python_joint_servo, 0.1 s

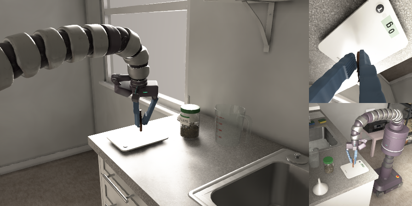R joints -25 24 6 4 8 27 -49, 743 268 82, 13 23 -97, -88 48 0, 9. Torso joints 235. Camera 237 -602 477, 53 79 -30, 83 -56 -1
arm.servo_j([-0.438, 0.424, 0.113, 0.066, 0.133, 0.474, -0.861])
arm.gripper.move(0.009)
torso.move(0.235)

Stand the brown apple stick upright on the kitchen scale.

arm.servo_j([-0.436, 0.425, 0.111, 0.076, 0.136, 0.459, -0.867])
arm.gripper.move(0.007)
